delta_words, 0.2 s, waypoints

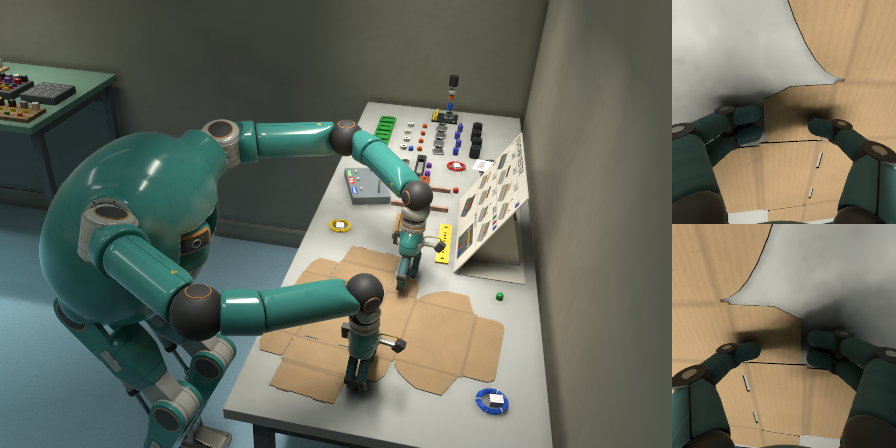R 91 941 922, 7 99 13, -33 14 -93, 46, tips 0 -32 131, 12 31 129, -12 31 129. L 204 940 1228, -4 99 -12, -34 -13 -93, 46, tips 0 33 131, 12 -30 130, -12 -30 130. Base. Camera 943, 2 53 85, 100 -3 0

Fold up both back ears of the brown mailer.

R down 3 away 1 tipaway 0 open 2t500500499i500502502m500502502 L right 1 near 1 tipaway 1 ccw 1 open 2t500500498i500498500m500498500 B500500500
